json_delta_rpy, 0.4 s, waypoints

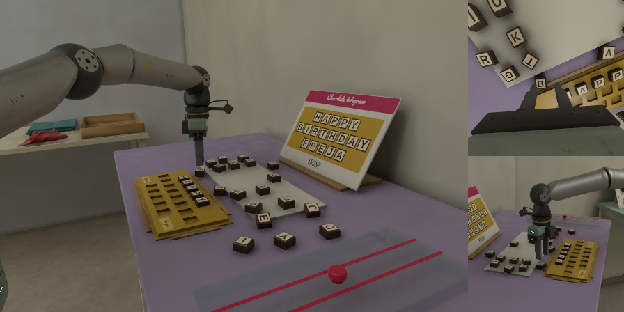R 569 471 55, -4 -5 -100, -33 -94 6, 36. Camera 325 -421 322, 35 90 -27, 93 -38 -4

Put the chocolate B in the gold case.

{"arm": {"position": {"x": 4.6, "y": 11.4, "z": -4.8}, "rotation": {"roll": 0.2, "pitch": -1.7, "yaw": -1.0}}}
